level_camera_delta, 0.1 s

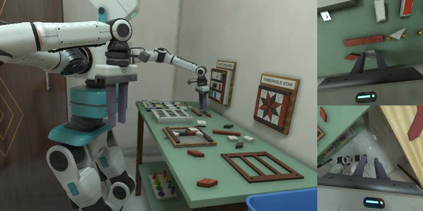R -114 211 622, 0 100 0, -52 0 -85, 33. L 323 366 1413, 15 99 3, -20 0 98, 38. Base. Camera 392, 1 25 97, 100 -6 0

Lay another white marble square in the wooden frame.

R500500500 L500500500500500500490 B500500500
